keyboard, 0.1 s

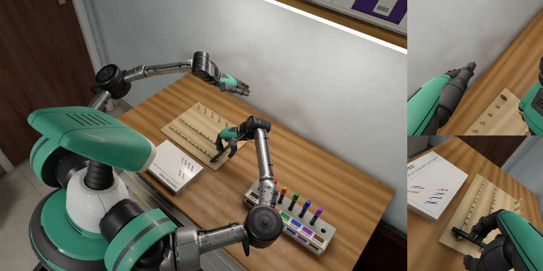R 99 895 706, -2 99 -10, -71 6 71, 25, tips 15 27 124, 24 67 125, 7 67 126, -10 40 66, -21 39 59. L 93 740 820, -1 100 0, -84 -1 -54, 28, tips 56 -104 74, 26 -140 101, 4 -153 102, -18 -145 98, -40 -123 85. Base. Camera 970, 1 75 66, 100 -2 0

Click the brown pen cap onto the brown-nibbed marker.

R> a4 f5 w9 k1 q1 j2
